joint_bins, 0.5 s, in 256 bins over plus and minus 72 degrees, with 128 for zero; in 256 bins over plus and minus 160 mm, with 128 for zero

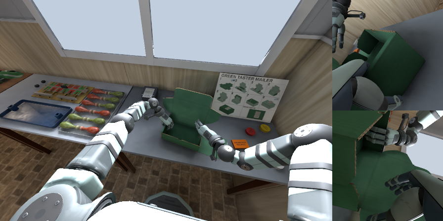R joints 101 26 13 114 -64 42 -152, 536 -121 120, 85 -10 -52, 27 92 27, 63, tips 13 6 105, 18 80 107, 4 82 106, -10 80 102. L joints 77 8 18 23 -54 -65 -71, 547 98 22, -3 -7 -100, 34 94 -8, 14, tips 13 -21 105, 18 -47 106, 4 -47 106, -11 -50 102. Torso joints 765. Base. Camera 132 15 695, 64 14 -76, 21 -98 0

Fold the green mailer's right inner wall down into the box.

136 139 127 138 130 120 156 208 129 127 128 128 123 128 128 128 128 128 127 128 127 127 85 121 88 167 167 0 130 105 120 126 139 122 128 134 125 128 136 128 129 128 128 128
